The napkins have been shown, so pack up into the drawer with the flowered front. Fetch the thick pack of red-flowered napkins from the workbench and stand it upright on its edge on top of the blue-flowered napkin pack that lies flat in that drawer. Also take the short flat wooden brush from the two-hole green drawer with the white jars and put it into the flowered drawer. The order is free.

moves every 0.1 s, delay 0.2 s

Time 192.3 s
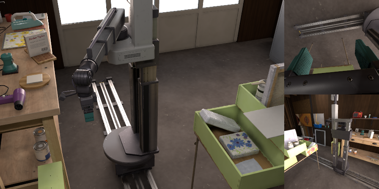C534 R436711527499600500470500595094e439662552

hold
R496500507
R490500518500499500500
R483500534
R477500546500498500500
R473500553
R471500554500498500500
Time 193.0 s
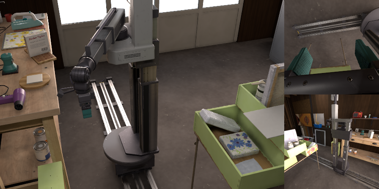C534 R431711536500600500469500595094e436662559

R471500555
R472500555500498500500
R472500555501498500500
R471500555501498500500
R471500554501498501500
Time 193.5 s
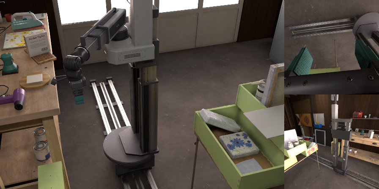C534 R417711563500600499466501594094e425662585

R471500555500498501500
R472500555500498500500
R472500555501498500500
R471500554
R471500554501498501500
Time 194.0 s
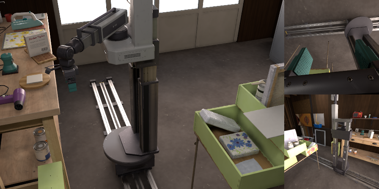C534 R402711593500600499462501593094e413662616

R471500555
R471500555500498501500
R471500555501498500500
R471500555501498500500
R470500554501498501500
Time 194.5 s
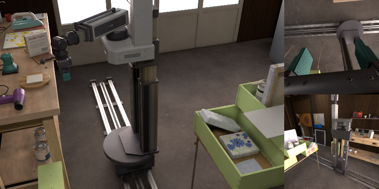C534 R389711618500600499459501591094e406662635

R469500553
R468500553501498501500
R467500553
R468500553501498500500
R469500554501498501500
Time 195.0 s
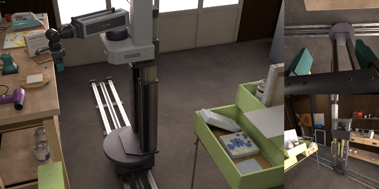C534 R375711644500600499456501590094e396662657

R472500555501498501500
R474500557501498501500
R475500557
R473500557501498501500
R471500556
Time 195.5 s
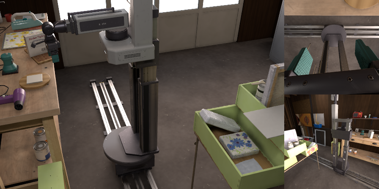C534 R361711671500600499453501588094e385662677

R470500555501498500500
R470500555501498500500
R470500555
R470500555502498501500
R470500556
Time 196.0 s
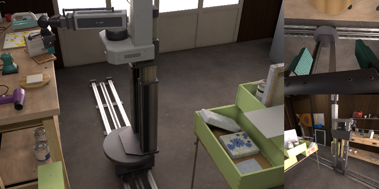C534 R347711699500600499450501587094e374662698

R470500556501498500500
R470500556501498500500
R470500555501498500500
R470500555501498500500
R469500556501498500500
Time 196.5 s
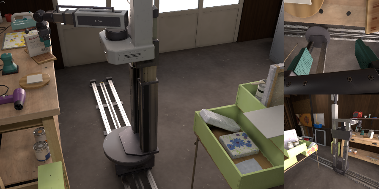C534 R333711726500600499447501585094e359662720

R469500557501498501500
R470500556501498501500
R470500555
R470500555501498500500
R470500556501498500500
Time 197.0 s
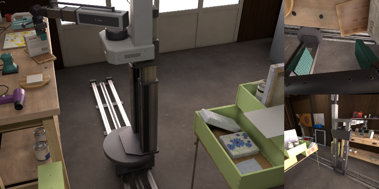C534 R319711753500600499444500583094e344662743

R470500556501498500500
R470500556
R472500551501498500500
R475500545
R480500536
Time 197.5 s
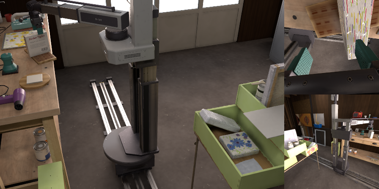C534 R305711780500600500442500582094e329662767

R485500527500499501500
R491500517
R496500508
hold
R499500500
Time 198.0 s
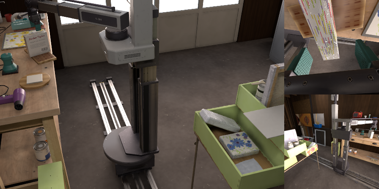C534 R298711794500600500440500580094e320662782

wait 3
R500502500
R500509500e500509500
R500518500e500517500
R500526500e500523500
R500531500e500525500
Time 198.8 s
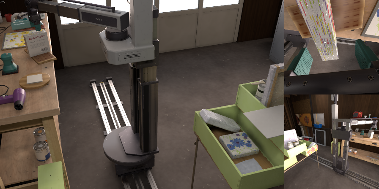C534 R298712794500600500440500580094e319663782

R500531500e500525500
R500531500e500524500
R500530500e500524500
R500526500e500524500
R500517500e500517500
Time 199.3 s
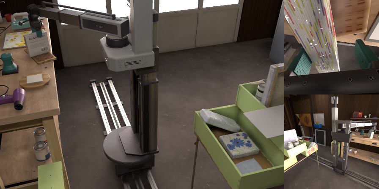C534 R298724794500600500440500580094e319675782

hold
hold
R501499499500500500481
R504500493
R506500488500500499460
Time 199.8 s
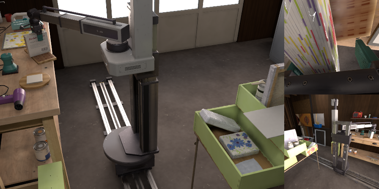C534 R298731794500600500440500580094e320682782

R505500489500499499460
R502500495500500500460
R500500500500500500460
R500500501500500500460
R500500500500500500460
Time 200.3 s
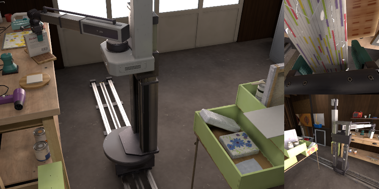C534 R299731791500600500440500580075e321682779

hold
R500500500
hold
hold
hold
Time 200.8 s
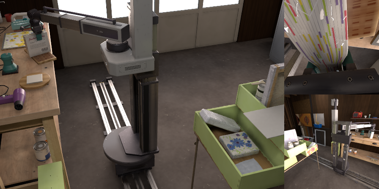C534 R299731791500600500440500580031e321682779

hold
R500499500
R500494500e500494500
R500487500e500487500
R500479500e500480500
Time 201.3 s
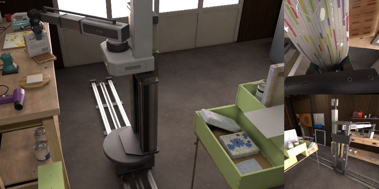C534 R299731791500600500440500580027e321682779

R500472500e500476500
R500468500e500475500
R500468500e500476500
R500468500e500476500
R500468500e500476500
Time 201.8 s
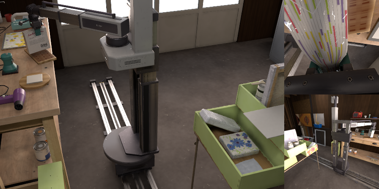C534 R299720791500600500440500580027e321673779

R500468500e500476500
R500469500e500476500
R501469500e500476500
R501469500e500476500
R500473500e500476500
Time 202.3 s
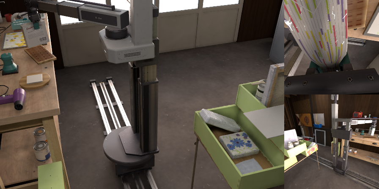C534 R299708791500600500440500580027e321660779

R500479500e499480500
hold
hold
hold
hold
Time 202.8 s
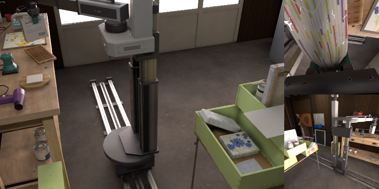C534 R299698791500600500440500580027e321650779

hold
hold
hold
hold
R505500490500501500500
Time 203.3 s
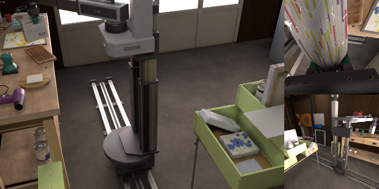C534 R299699791500600500440500580027e321650779

R511500478500503500500
R519500465500505501500
R523500457499506501500
R526500452499507501500
R525500452499507500500
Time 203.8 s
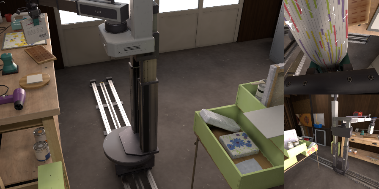C534 R304699781499600500444499583027e325650772

R525500451499507500500
R525500452499506500500
R526500452499506501500
R526500452499507501500
R526500452499507501500
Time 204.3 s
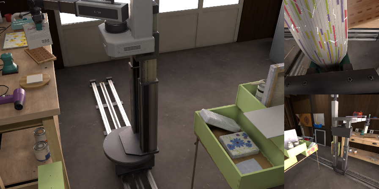C534 R317699757499600499454500589027e339650751

R525500452499507500500
R525500452499507500500
R525500453499506501500
R523500458499506501500
R519500464500505501500
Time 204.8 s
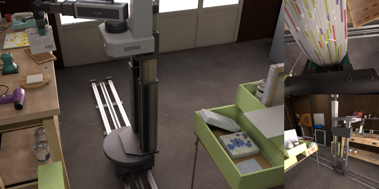C534 R329699734497600499465500594027e354650730

R514500472500504500500
R510500480499503500500
R505500490
hold
hold
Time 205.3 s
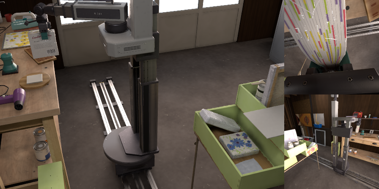C534 R337699719496600499472500596027e364650717

R500500500
hold
hold
B500500503
B500500507
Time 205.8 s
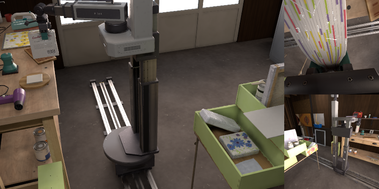C534 R337699719496600499472500596027e364650716

B500501511
B500501516
B500501520
B500501524
B500502528
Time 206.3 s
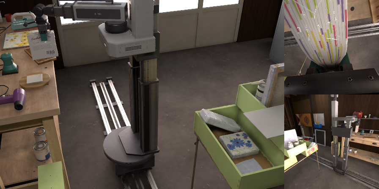C534 R337699713496600498468500595027e364650713

B500502532
B500503536
B501504540
B501504544
B501505547
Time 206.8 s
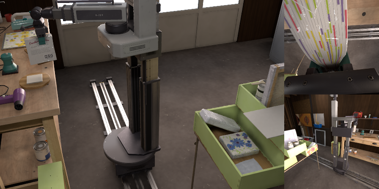C534 R338699697496600498458500591027e364650701

B501506551
B501507555
B502508558
B503509561
B504510563
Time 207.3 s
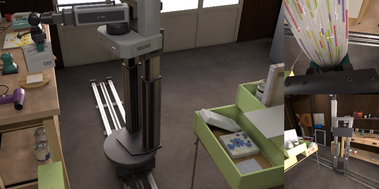C534 R343699667497600497440500580027e369650674

B505511567
B506512570
B507514574
B509514575
B511515577
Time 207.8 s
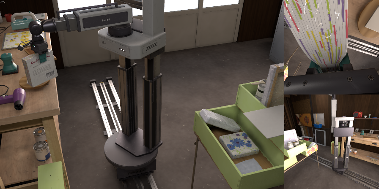C534 R356699634497600497424500565027e378650650

B512516579
B514516582
B516516583
B518516585
B520516586
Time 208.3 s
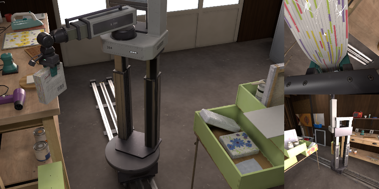C534 R382699594498600496409500541027e398650616

B522515587
B524514590
B525513591
B526512591
B528510592
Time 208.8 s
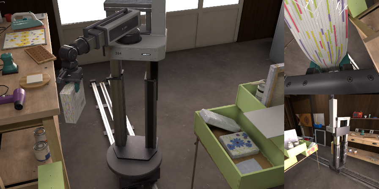C534 R419699556500600496401500510027e428650583

B529508591
B530507592
B530505591
B530502591
B529500590
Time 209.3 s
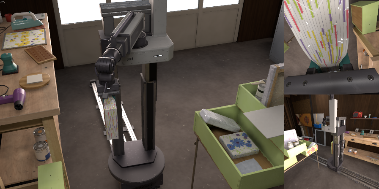C534 R466699528501600496403500477027e466650556

B529499590
B527497588
B526495587
B525494587
B524492586
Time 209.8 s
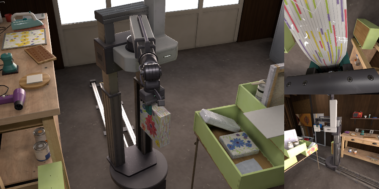C534 R514699514502600497415500447027e505650541

B521491584
B520491582
B518491580
B516490577
B514490575
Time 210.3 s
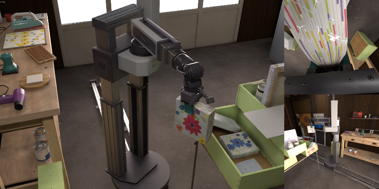C534 R556699516503600497435500424027e540650539

B512490573
B510490571
B509491568
B508492565
B507493560
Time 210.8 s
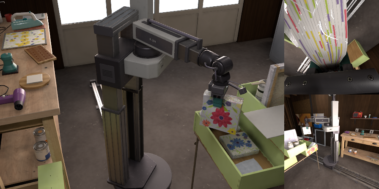C534 R587699529504600498458500409027e566650547

B505493558
B504493555
B504494552
B503495548
B502496544
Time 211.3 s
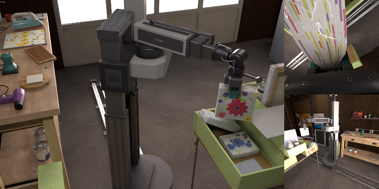C534 R608699548504600499479500402027e586650563

B502497540
B501497536
B500498531
B501498527
B501499524
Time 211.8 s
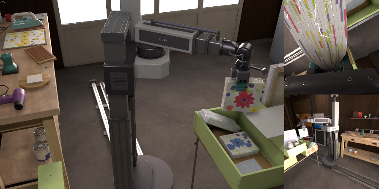C534 R617699561504600500493500400027e592650572

B500499520
B500499516
B501499511
B500500507
hold
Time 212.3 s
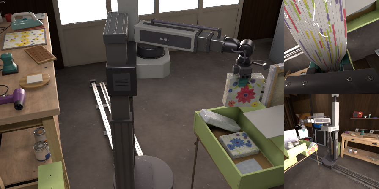C534 R621699570504600500500500400027e596650579

hold
hold
hold
hold
hold
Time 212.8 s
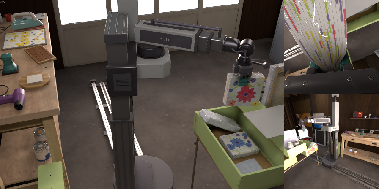C534 R621699571504600500501500400027e596650581

hold
hold
hold
hold
R501499505500499500500
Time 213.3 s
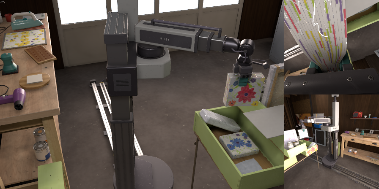C534 R621699571504600500501500400027e596650581

R502499510
R503500511500499500500
R502500509500499500500
R502500505
R501500502500499500500
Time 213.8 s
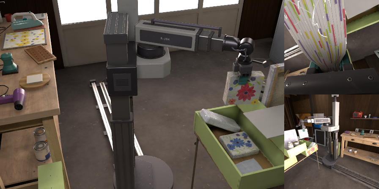C534 R622699574504600500502500400027e597650583

hold
hold
hold
R499501500
R499504500e500504501
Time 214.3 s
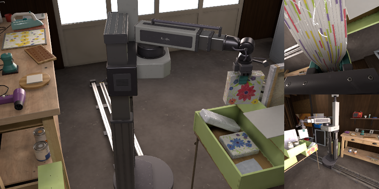C534 R622699575504600500503500400027e597650584

R500508500e500509500
R500513500e501514500
R500519500e501519500
R500524500e500523500
R500528500e501525500
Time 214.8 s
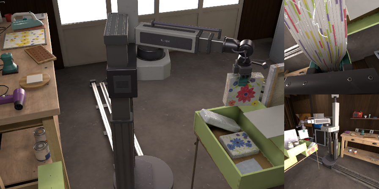C534 R622702575504600500503500400027e597653584

R500531500e501525500
R500530500e501524500
R500531500e501524500
R500530500e501524500
R500530500e500524500
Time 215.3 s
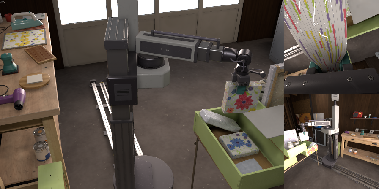C534 R622715575504600500503500400027e597665584

R500531500e501524500
R500531500e501524500
R500531500e500524500
R500531500e500524500
R500531500e500524500
